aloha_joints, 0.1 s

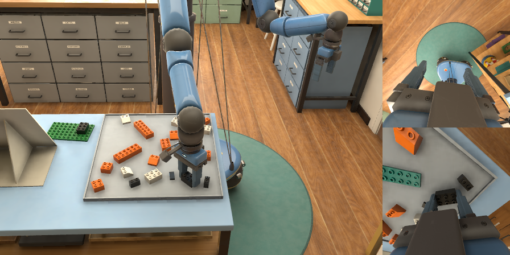R joints 33 43 38 0 -80 -127, 565 -535 886, 0 0 -100, 100 6 0, 47. L joints 0 21 92 0 -113 0, 551 217 983, 0 0 -100, 0 -100 0, 94. Torso joints 771. Base. Camera 1158 -1092 1698, -58 55 -60, 67 74 2
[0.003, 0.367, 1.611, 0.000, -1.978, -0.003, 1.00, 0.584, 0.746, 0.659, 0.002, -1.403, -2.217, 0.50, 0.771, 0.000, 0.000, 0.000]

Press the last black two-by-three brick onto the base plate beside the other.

[0.003, 0.366, 1.611, 0.000, -1.978, -0.003, 1.00, 0.585, 0.747, 0.657, 0.002, -1.403, -2.218, 0.39, 0.771, 0.000, 0.000, 0.000]
